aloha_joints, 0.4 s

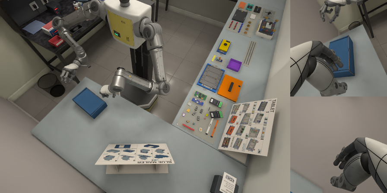R joints 41 60 -68 131 143 68 -82, 616 -170 200, 81 15 -57, 56 10 82, 27, tips 15 29 134, 26 72 135, 7 73 135, -11 43 71. L joints 26 39 -16 129 69 -93 -9, 520 180 203, -2 1 -100, -37 93 2, 37, tips 14 -24 134, 26 -77 136, 7 -77 135, -11 -43 72. Torso joints 810. Base. Camera 786 677 1092, -40 -28 -87, -58 82 0
[0.454, 0.688, -0.282, 2.258, 1.210, -1.615, -0.163, 0.36, 0.014, -0.024, 0.134, 0.026, -0.077, 0.136, 0.007, -0.077, 0.135, -0.011, -0.043, 0.072, 0.709, 1.051, -1.181, 2.286, 2.495, 1.179, -1.438, 0.26, 0.015, 0.029, 0.134, 0.026, 0.072, 0.135, 0.007, 0.073, 0.135, -0.011, 0.043, 0.071, 0.810, 0.000, 0.000, 0.000]

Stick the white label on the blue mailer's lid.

[0.451, 0.690, -0.277, 2.252, 1.215, -1.612, -0.172, 0.37, 0.014, -0.023, 0.134, 0.026, -0.078, 0.136, 0.007, -0.077, 0.135, -0.011, -0.043, 0.072, 0.713, 1.044, -1.182, 2.282, 2.500, 1.180, -1.445, 0.26, 0.015, 0.030, 0.134, 0.026, 0.072, 0.135, 0.007, 0.073, 0.135, -0.011, 0.043, 0.071, 0.810, 0.012, 0.030, 0.069]
